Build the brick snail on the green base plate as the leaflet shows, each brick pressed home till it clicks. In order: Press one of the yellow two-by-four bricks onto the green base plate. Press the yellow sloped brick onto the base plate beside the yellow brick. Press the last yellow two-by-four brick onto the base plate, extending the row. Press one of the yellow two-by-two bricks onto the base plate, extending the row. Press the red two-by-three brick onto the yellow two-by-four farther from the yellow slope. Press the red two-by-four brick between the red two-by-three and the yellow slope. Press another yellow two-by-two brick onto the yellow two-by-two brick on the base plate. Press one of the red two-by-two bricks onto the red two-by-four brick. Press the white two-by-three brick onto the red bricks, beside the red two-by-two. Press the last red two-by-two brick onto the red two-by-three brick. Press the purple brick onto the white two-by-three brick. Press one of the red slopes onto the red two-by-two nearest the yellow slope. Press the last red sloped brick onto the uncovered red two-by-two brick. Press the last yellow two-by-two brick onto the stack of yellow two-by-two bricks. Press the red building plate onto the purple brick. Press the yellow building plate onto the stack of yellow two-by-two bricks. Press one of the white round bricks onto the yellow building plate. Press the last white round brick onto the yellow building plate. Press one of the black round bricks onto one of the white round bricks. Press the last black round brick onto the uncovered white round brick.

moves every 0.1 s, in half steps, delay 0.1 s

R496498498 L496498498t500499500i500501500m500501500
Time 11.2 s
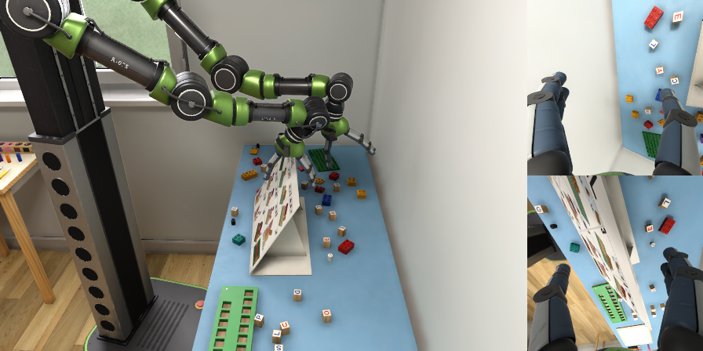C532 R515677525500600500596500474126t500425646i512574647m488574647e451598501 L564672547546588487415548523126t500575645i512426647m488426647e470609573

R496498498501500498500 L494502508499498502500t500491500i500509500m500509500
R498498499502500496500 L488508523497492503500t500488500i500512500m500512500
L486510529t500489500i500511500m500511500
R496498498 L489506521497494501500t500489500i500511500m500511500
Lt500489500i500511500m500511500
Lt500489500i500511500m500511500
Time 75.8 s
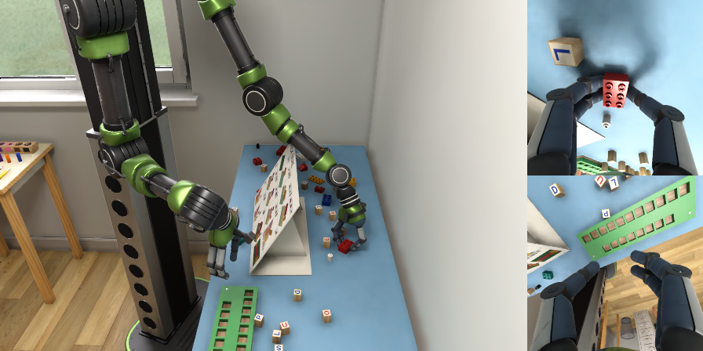C532 R473687442500600500460500408043t500469645i512530647m488530647e407633489 L562736515491599490574500432025t500521643i512479646m488479646e495624563

L497466503
L495440517500498500500
L494418538500496500500
L491414572502492499500
L487424602502490499500
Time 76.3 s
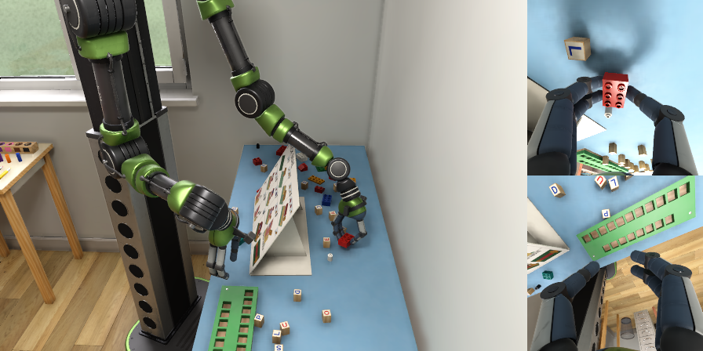C532 R474687442500600500460500408043t500469645i512530647m488530647e407633489 L562728517491599490574500433025t500521643i512479646m488479646e487628568

L487442627504486499500
L486458639504484499500
L485468643506482500500
L484474645507482498500
L484476645507482498500
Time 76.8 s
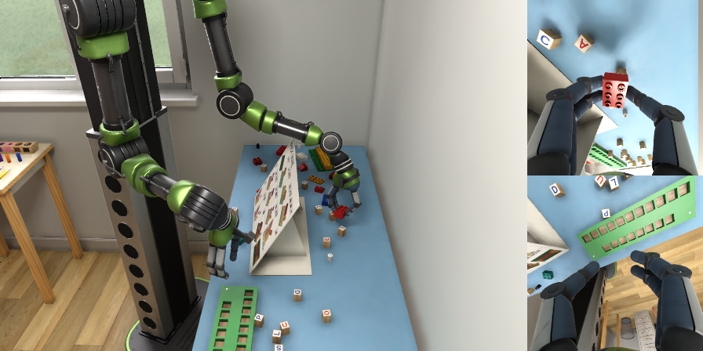C532 R473687443500600500460500408043t500469645i512530647m488530647e407633489 L559717540493599491580501440025t500521643i512479646m488479646e471633578

L484476645507480498500
L484476645507480498500
L484476645507478496500
L484478645507480496500
L484476645507480496500
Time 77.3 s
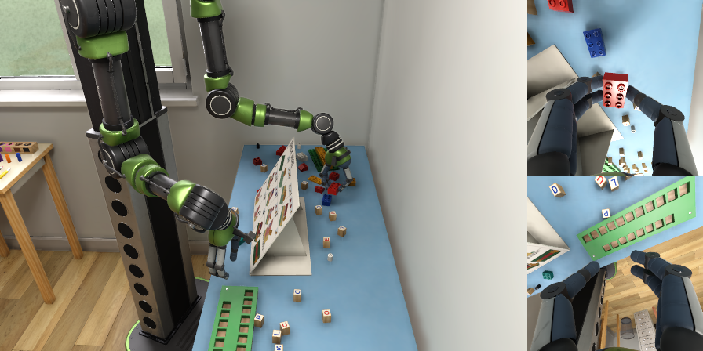C532 R473687443500600500460500408043t500469645i512530647m488530647e407633489 L557712572496600495588501453025t500521643i512479646m488479646e459634582

L484476645507480498500t500471486i500527488m500527488
L484476645507480498500
L486476645505482497500
L487478643505482497500
L487478635505486497500
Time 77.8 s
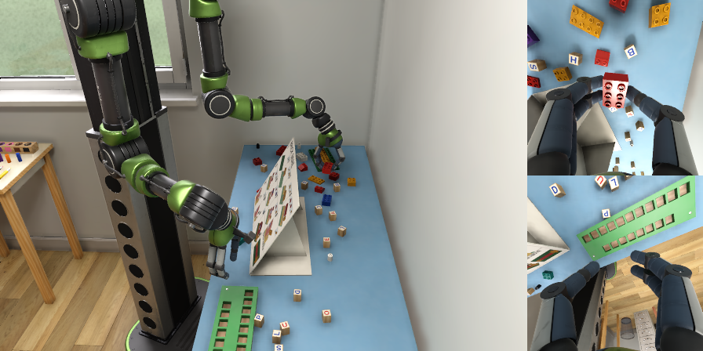C532 R473687442500600500460500408043t500469645i512530647m488530647e407633489 L554707601499600497594500465025t500521643i512479646m488479646e458634582

L486480623505488497500
L488484598
L491488572502494499500
L495490542
hold
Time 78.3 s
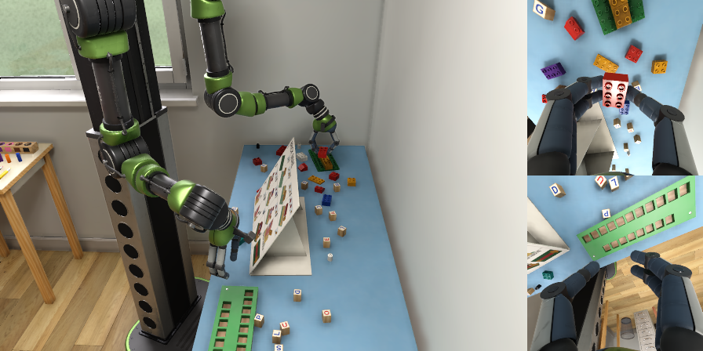C532 R474687443500600500460500408043t500469645i512530647m488530647e407633489 L552704622500600499596499471025t500521643i512479646m488479646e462634584

L496498507
L497498503502500501500
hold
hold
R498500499 L498500499
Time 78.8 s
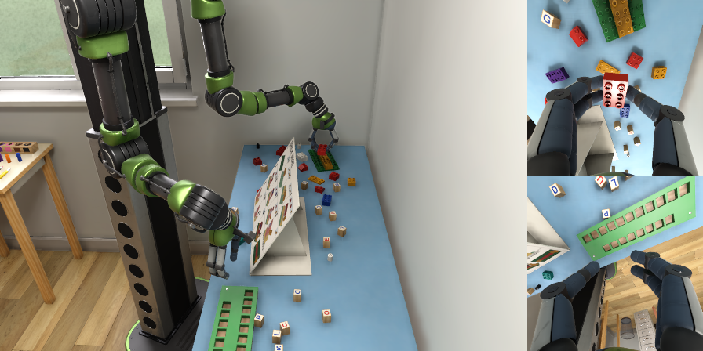C532 R474687443500600500460500408043t500469645i512530647m488530647e407633489 L552704623500600500596500472025t500521643i512479646m488479646e462634584

R498510499e500510500 L498508499e500510500
R498526499e500528500 L498526499e500528500
R498544499e500544500 L498544499e500544500
R498556499e500554500 L498556499e500554500
R498558499e500556500 L498558499e500556500
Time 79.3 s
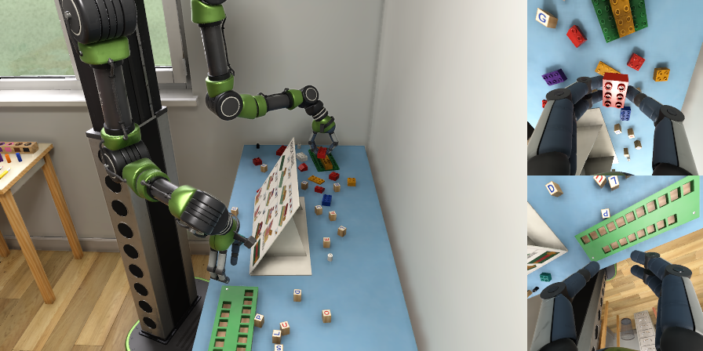C532 R474692442500600500460500408043t500469645i512530647m488530647e407639489 L552710623500600500596500472025t500521643i512479646m488479646e462639584

R498550499e500556500 L498550499e498556499
R498532499e500540500 L498532499e498540499
hold
Lt500471487i500528487m500528487
hold
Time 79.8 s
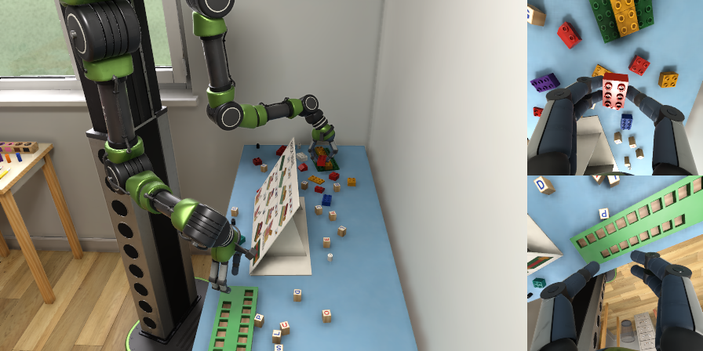C532 R474699442500600500460500408043t500469645i512530647m488530647e407646489 L552716623500600500596500472025t500521643i512479646m488479646e462646584

hold
L502500517498496499500
R498500501 L505500535498490499500
L509500558494482500500
L513502576491474502500
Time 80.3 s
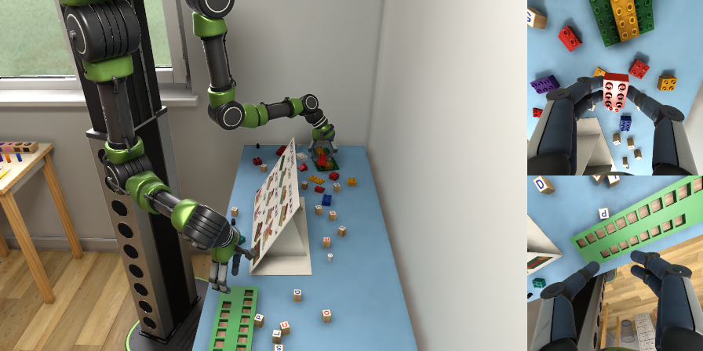C532 R474699442500600500460500408043t500469645i512530647m488530647e407646489 L553717627500600499597500476025t500521644i512479646m488479646e464646586

L515502591489466503500
L517502598488462505500
L518504604486458505500
L519508607486458505500
L518514602488464505500
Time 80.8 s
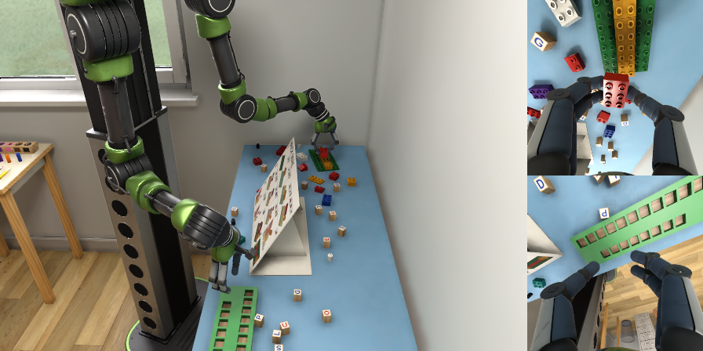C532 R474699443500600500460500408043t500469645i512530647m488530647e407646489 L556718644499600491600501498025t500521644i512479646m488479646e473645594

L515522591493472504500
L510528565495482503500
L505530536
L500522515
hold
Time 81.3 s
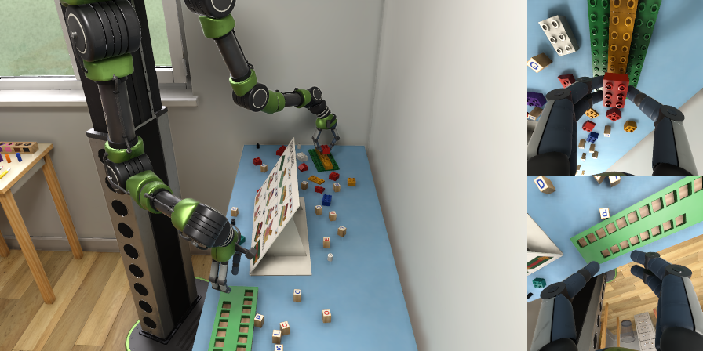C532 R474699443500600500460500408043t500469645i512530647m488530647e407646489 L559723658498599485599504514025t500521644i512479646m488479646e484639607

hold
hold
L498500499
hold
hold
L498510499502500501500
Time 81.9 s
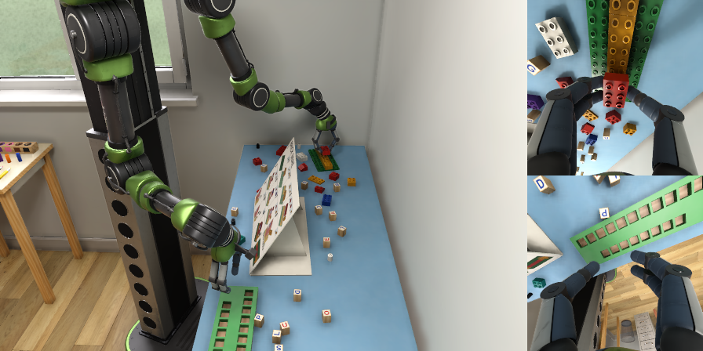C532 R474699443500600500460500408043t500469645i512530647m488530647e407646489 L559724658498599485599504514025t500521644i512479646m488479646e484639607

L497520497502502499500
L497524497
L497522497
L498514499
L498510499
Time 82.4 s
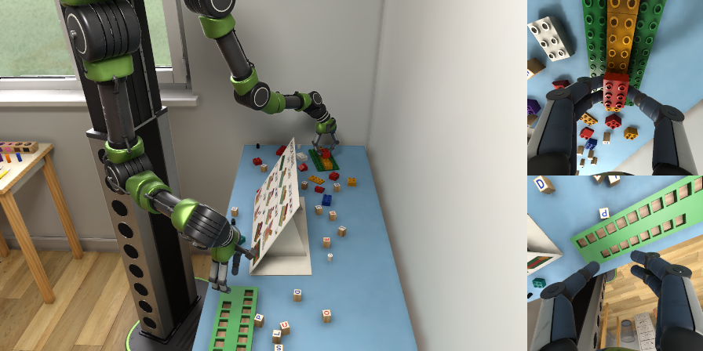C532 R474699443500600500460500408043t500469645i512530647m488530647e407646489 L559727658499599486599503513025t500521644i512479646m488479646e485639608

hold
L498502499
hold
hold
hold
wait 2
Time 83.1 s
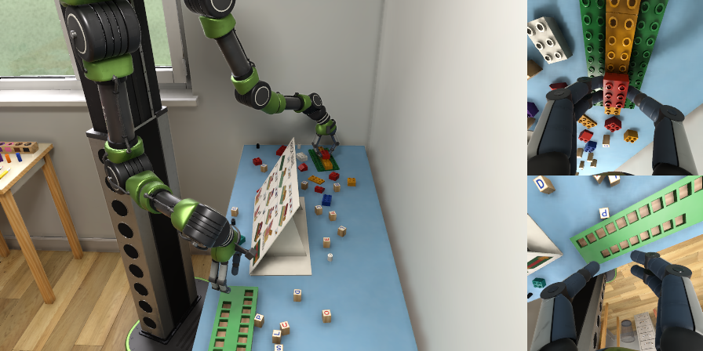C532 R474699443500600500460500408043t500469645i512530647m488530647e407646489 L559729658499599486599503513025t500521644i512479646m488479646e486638608

L496500499
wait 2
L497500497
Lt500477491i500521491m500521491
L497500497t500492498i500507498m500507498
Lt500501500i500499500m500499500
L497500497t500502500i500498500m500498500
Lt500503500i500497500m500497500
Lt500503500i500496500m500496500
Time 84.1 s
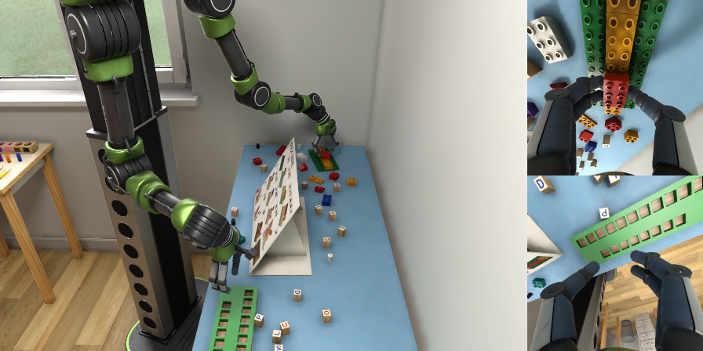C532 R474699443500600500460500408043t500469645i512530647m488530647e407646489 L559729658499599486599503513029t500524645i512478646m488478646e485639608

Lt500503500
Lt500502500i500497500m500496500
Lt500502500i500497500
hold
L498494499t500502500
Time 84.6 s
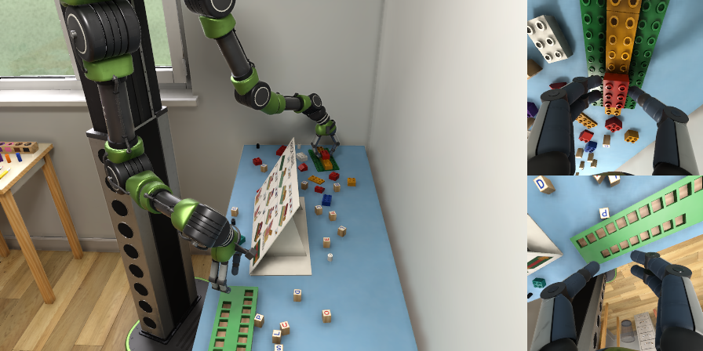C532 R474699443500600500460500408043t500469645i512530647m488530647e407646489 L559729658499599486599503513038t500528645i512472646m488472646e485639608

L500478500502500501500t500501501m500499500
L506462500506500500500t500501501
L521458499513500499500
L532464498519498497500
L536482497521498497500
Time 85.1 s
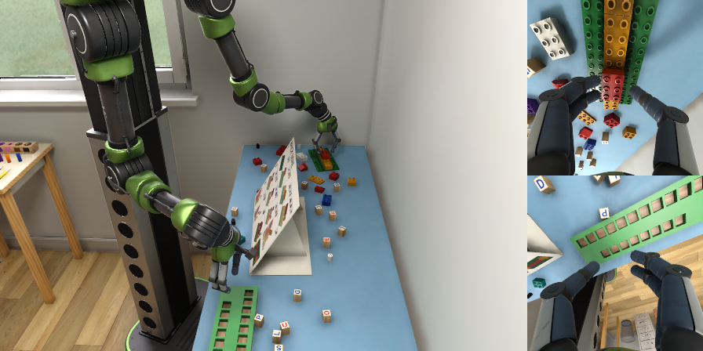C532 R474699443500600500460500408043t500469645i512530647m488530647e407646489 L562724658499600492599502514041t500529646i512472646m488472646e484640605

L532496498519500497500
L521510497
L509520498
L502524499
L498528499
